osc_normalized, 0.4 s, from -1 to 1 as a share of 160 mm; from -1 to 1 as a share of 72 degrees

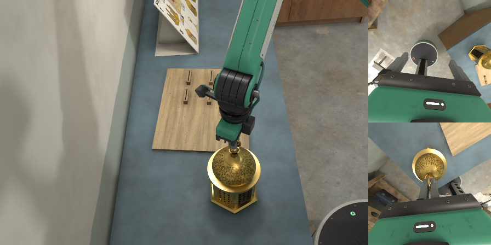R 434 -487 281, 0 0 -100, -93 -36 0, 6. L 500 -27 400, 0 0 -100, 0 -100 0, 110. Base. Camera 788 -156 1026, -33 -50 -80, -75 65 -10

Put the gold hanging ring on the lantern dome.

[0.004, 0.001, -0.003, -0.002, 0.002, 0.000, 0.62, 0.000, 0.000, 0.000, 0.000, 0.000, 0.000, -1.00, 0.000, 0.000, 0.000]
